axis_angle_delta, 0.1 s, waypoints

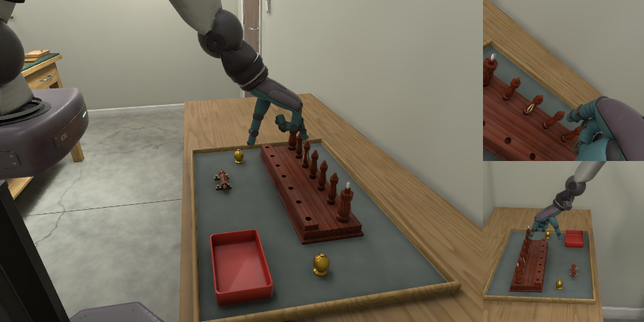R 557 -2 999, 0 -1 -100, 100 1 0, 71, tips 15 -11 123, 16 105 124, 6 44 79, -10 40 66, -21 39 60. Base. Camera 393 -567 1265, 13 87 -48, 99 -16 -2

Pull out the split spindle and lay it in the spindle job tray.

position: 0.0 0.0 -0.1; rotation: 0.41 -0.64 -0.65 0.7; gripper: 7.2; thumb: 0.0 -0.2 0.0; index: 0.0 0.1 0.0; middle: 0.0 0.0 -0.4; ring: 0.0 0.0 -0.1; little: 0.0 0.0 -0.1
base: 0.0 0.0 0.0
